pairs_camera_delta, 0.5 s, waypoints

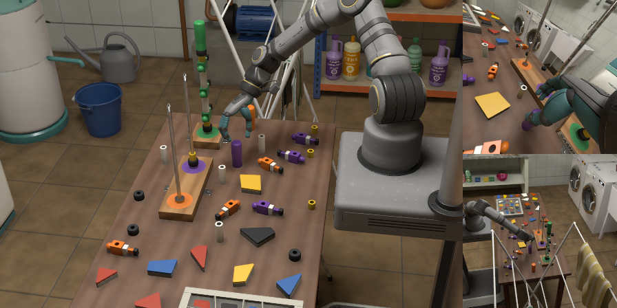R 19 -49 1717, 13 94 31, -96 20 -21, 38, tips 13 14 104, 20 67 105, 6 64 105. Base. Camera 1069, -4 -81 -58

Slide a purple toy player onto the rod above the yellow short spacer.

position x=+46 y=-13 z=+3 rotation rx=-0.7 ry=-16.1 rz=-11.6 grip=-1 thumb thumb_x=+0 thumb_y=-1 thumb_z=+0 index index_x=+0 index_y=-2 index_z=+0 middle middle_x=+0 middle_y=+0 middle_z=+0 | base forward=+0 left=+0 turn_left=+0.0
